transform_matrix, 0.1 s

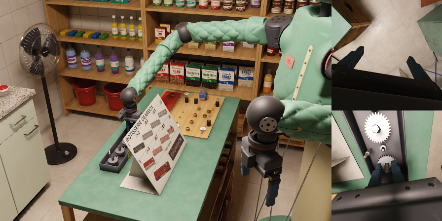R 784 -437 51, 0 0 -100, 79 -61 0, 24. L 694 581 486, 0 0 -100, 0 100 0, 110. Base. Camera 1138 1199 1135, -27 -82 -50, -94 33 -3
right matrix: 0.607 0.795 0.000 0.784 0.795 -0.607 -0.004 -0.437 -0.003 0.002 -1.000 0.051; gripper: 0.024
left matrix: -1.000 -0.001 -0.002 0.694 -0.001 1.000 -0.001 0.581 0.002 -0.001 -1.000 0.486; gripper: 0.110
base: 0.000 0.000 0.000

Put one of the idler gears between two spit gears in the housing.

right matrix: 0.607 0.795 0.000 0.782 0.795 -0.607 -0.003 -0.439 -0.003 0.002 -1.000 0.074; gripper: 0.045
left matrix: -1.000 0.000 -0.003 0.694 0.000 1.000 0.000 0.581 0.003 0.000 -1.000 0.486
